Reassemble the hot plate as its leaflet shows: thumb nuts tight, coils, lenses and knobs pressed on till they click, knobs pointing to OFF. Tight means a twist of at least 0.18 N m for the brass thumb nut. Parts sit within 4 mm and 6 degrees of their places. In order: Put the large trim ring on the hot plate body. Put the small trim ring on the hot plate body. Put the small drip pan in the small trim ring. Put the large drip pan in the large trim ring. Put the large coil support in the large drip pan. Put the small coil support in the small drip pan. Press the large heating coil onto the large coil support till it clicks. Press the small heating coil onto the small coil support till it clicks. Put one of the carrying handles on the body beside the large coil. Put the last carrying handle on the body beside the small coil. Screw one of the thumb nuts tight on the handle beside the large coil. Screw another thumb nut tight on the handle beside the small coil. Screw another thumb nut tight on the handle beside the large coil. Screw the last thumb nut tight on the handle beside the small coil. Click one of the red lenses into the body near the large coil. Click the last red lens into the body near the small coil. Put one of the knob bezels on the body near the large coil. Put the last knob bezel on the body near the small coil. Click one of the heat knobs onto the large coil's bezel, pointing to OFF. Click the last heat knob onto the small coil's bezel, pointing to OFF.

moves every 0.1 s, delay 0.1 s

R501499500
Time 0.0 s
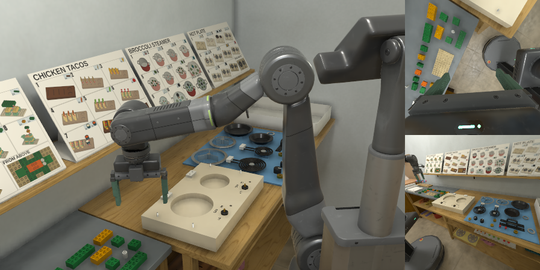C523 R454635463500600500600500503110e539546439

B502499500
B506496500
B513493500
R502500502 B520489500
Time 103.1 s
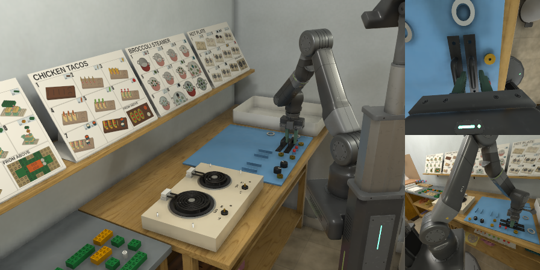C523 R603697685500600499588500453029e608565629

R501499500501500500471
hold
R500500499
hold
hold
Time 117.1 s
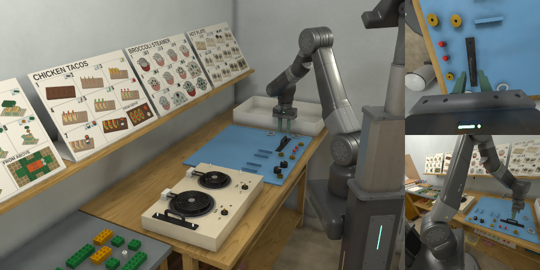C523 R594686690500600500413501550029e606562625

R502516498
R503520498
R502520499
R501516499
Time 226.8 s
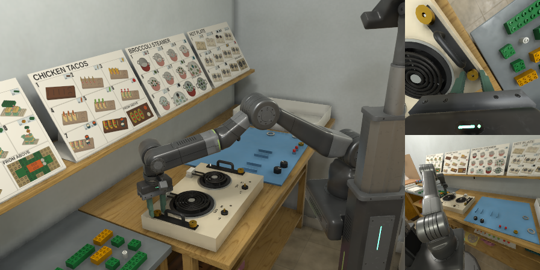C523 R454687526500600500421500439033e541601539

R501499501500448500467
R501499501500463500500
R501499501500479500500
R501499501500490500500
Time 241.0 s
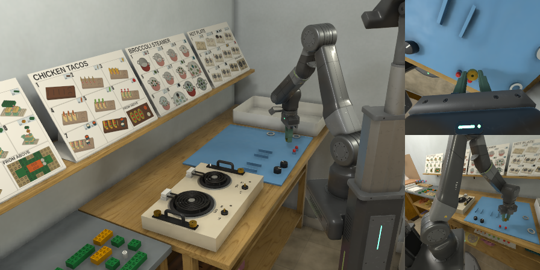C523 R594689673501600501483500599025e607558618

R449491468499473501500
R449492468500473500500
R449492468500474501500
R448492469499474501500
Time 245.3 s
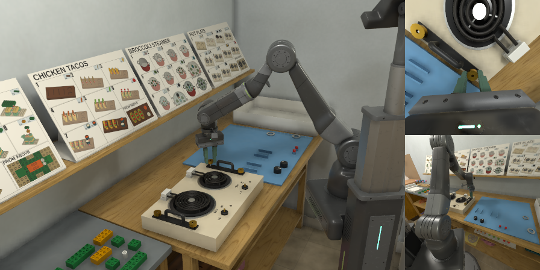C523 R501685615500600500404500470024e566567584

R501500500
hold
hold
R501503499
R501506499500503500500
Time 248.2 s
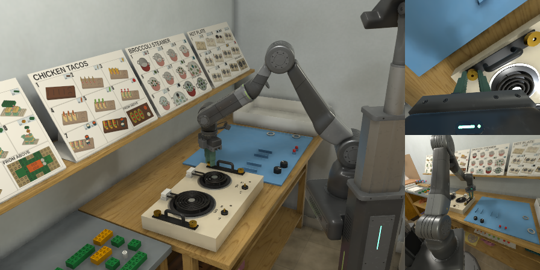C523 R501687614500600500547500412024e565568584

R502500500500534500509
R502500500500520500500
R502500500500509500500
R502500500500503500500
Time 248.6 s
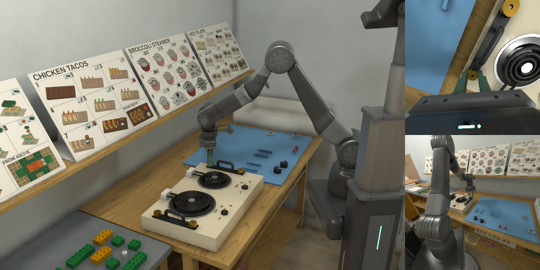C523 R501687614500600500503500400033e565568584

hold
hold
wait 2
R501500500500477500500
R501500500500454500500
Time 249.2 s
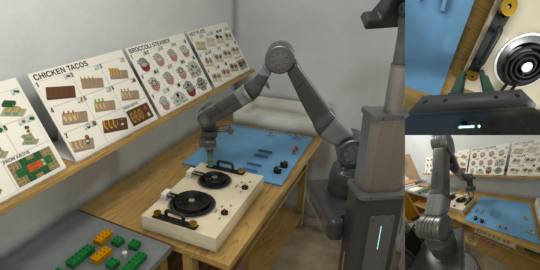C523 R501687614500600500507500400033e565568584

R501500500500445500500
R501499500500445500500
R501499500500444500500
R501499500500444500500
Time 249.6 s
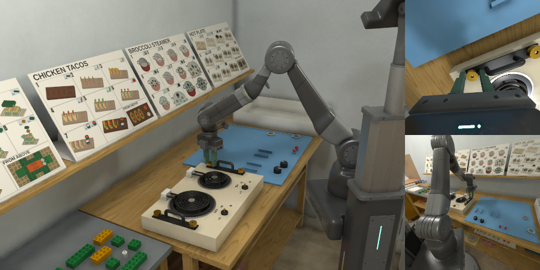C523 R501687614500600500583500444033e565568584

R501500500500444500500
R501500500500444500500
R501499500500444500500
R501499500500445500500
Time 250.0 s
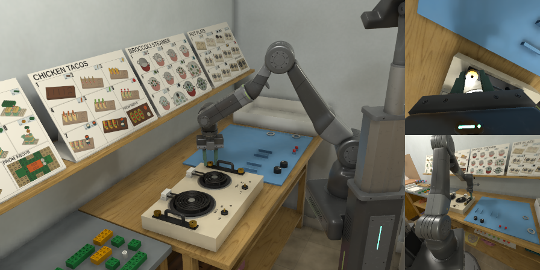C523 R501687614500600500597500524033e565568584

R501499500500445500500
R501500500500444500500
R501500500500444500500
R501499500500444500500
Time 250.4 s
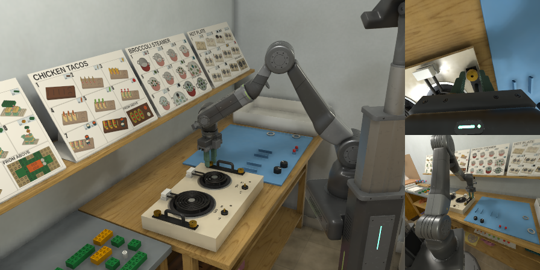C523 R501687614500600500548500588033e565568584

R501499500500444500500
R501499500500444500500
R501500500500445500500
R501500500500445500500
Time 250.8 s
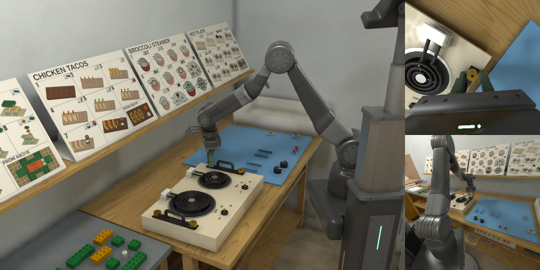C523 R501687614500600500477500597033e565568584

R501499500501444500500
R501499500501444500500
R501499500500444500500
R501500500500444500500
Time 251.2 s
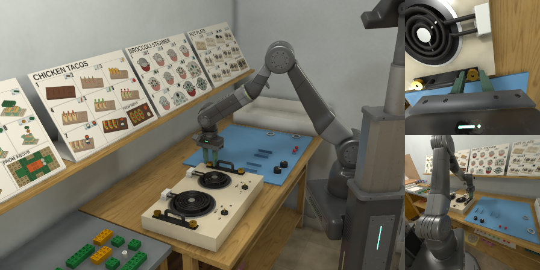C523 R501687614500600500413500549033e565568584

R501499500500444500500
R501499499500444500500
R500499500500445500500
R501500500500448500467
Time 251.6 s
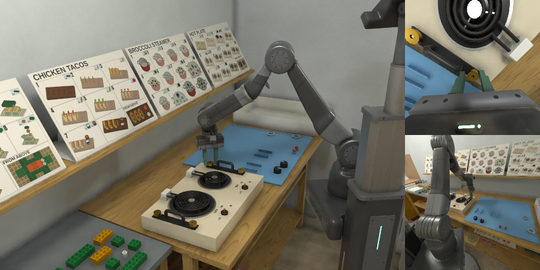C523 R501687614500600500405500468033e565568584

R501500500500462500500
R501499500500478500500
R501499500500491500500
hold
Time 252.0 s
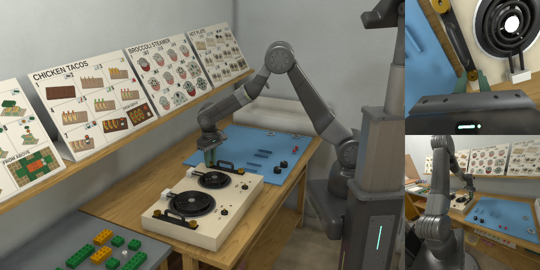C523 R501687614500600500431500427024e565568584

hold
R501499500500523500500
R501499500500546500500
R501499500500555500500
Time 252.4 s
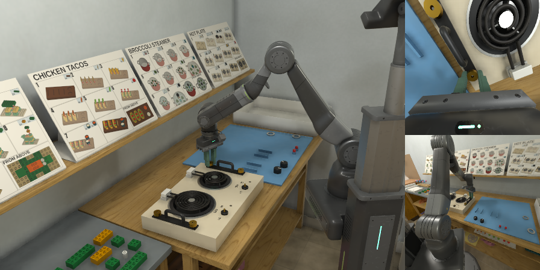C523 R501687614500600500417500445024e565568584

R501499500500555500500
R502499500500555500500
R502499501500556500500
R502499501500556500500
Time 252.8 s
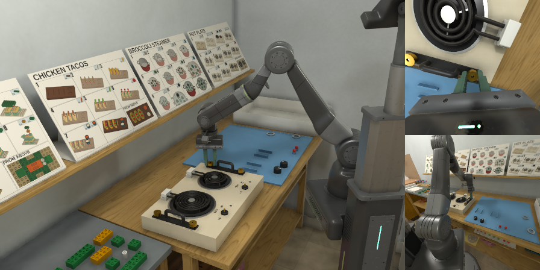C523 R501688614500600500406500533024e564568584

R502499500500556500500
R502499500500556500500
R502499500500556500500
R502499500500556500500
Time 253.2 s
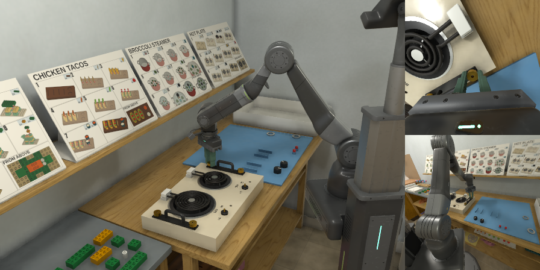C523 R501688614500600500461500592024e564568584

R502499500500556500500
R502499500501556500500
R502499500501556500500
R502499500500556500500
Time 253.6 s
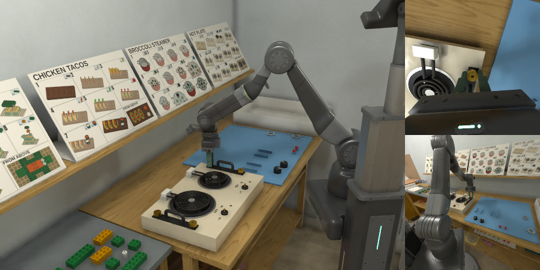C523 R501688614500600500542500591024e564568584

R502499500500556500500
R502498500500555500500
R502498500500556500500
R502498500500556500500
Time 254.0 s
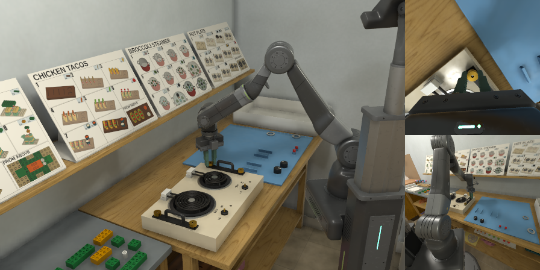C523 R501688614500600500592500540024e565568584

R502498500500556500500
R502498500500556500500
R502498500500556500500
R502498500500556500500
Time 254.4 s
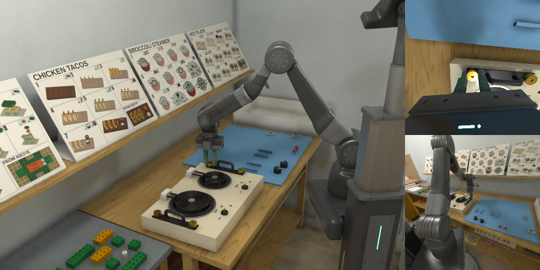C523 R501688614500600500591500459024e565568584

R502498500500556500500
R501498500500555500500
R501498500500552500510
R501498500500538500509
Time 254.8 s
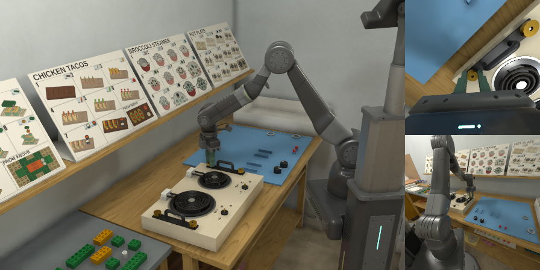C523 R501688614500600500523500403024e565568584

R501498500500522500500
R501498500500509500500
hold
hold
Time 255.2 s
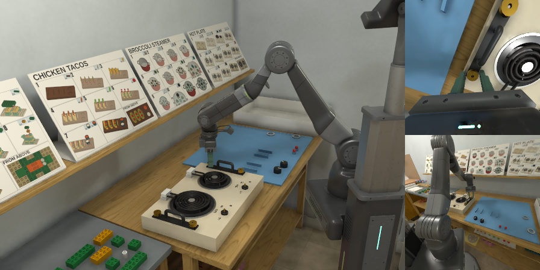C523 R501687614500600500503500400033e565568584

R501500500
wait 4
R501499500500477500500
R501499500500455500500
R501499500500446500500
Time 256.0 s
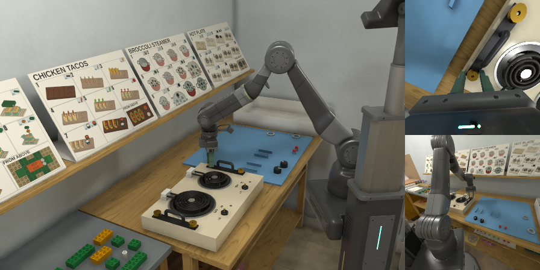C523 R501687614500600500526500403033e565568584

R501500500500444500500
R501500500500444500500
R501499500500444500500
R501499500500444500500
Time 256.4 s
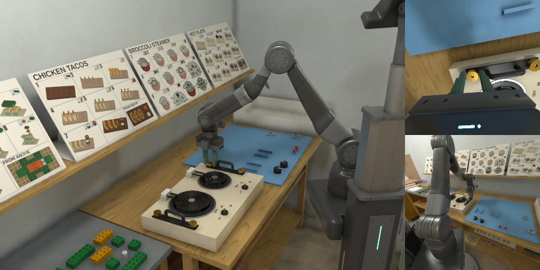C523 R501687614500600500588500453033e565568584

R501499500500444500500
R501500500500444500500
R501499500500445500500
R501499500500445500500
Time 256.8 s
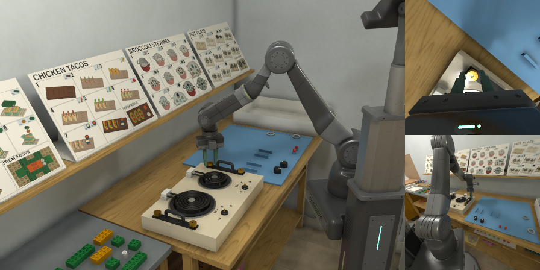C523 R501687614500600500594500534033e565568584

R501499500500444500500
R501500500500444500500
R501500500500444500500
R501499500500444500500
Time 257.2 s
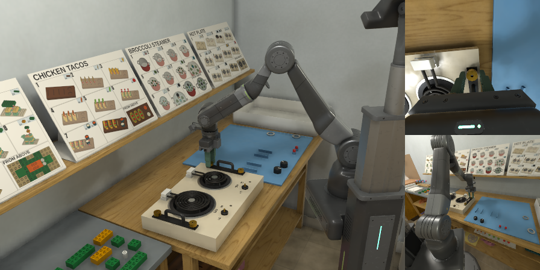C523 R501687614500600500538500592033e565568584

R501499500500444500500
R501499500500445500500
R501500499500445500500
R501500499500444500500
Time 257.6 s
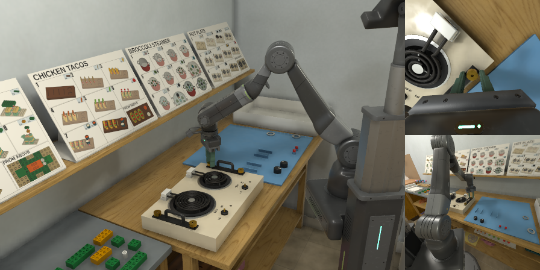C523 R501687614500600500449500586033e565568584

R501499500501444500500
R500499500501444500500
R501499500500444500500
R501500500500444500500
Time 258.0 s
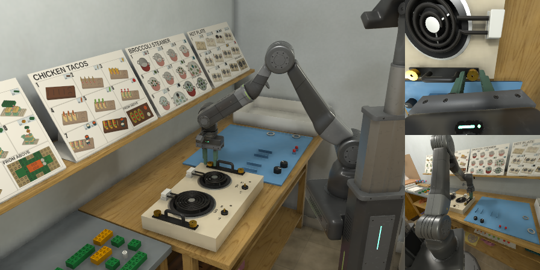C523 R501687614500600500404500529033e565568584

R501499500500444500500
R501499500500445500500
R501499500500448500467
R501499500500462500500
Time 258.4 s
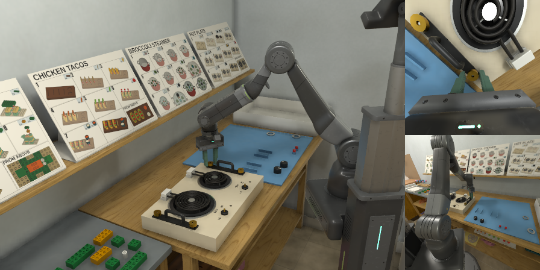C523 R501687614500600500413500450033e565568584

R501499500500478500500
R501500501500491500500
hold
hold
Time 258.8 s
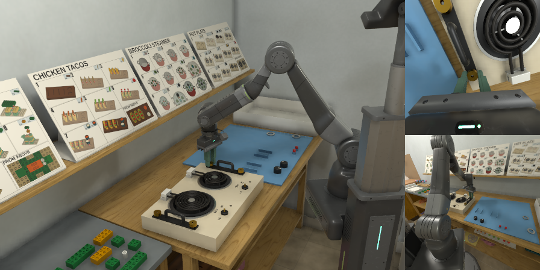C523 R501687614500600500432500427024e565568584

R501500500500523500500
R501500500500546500500
R501500500500555500500
R501500501500556500500
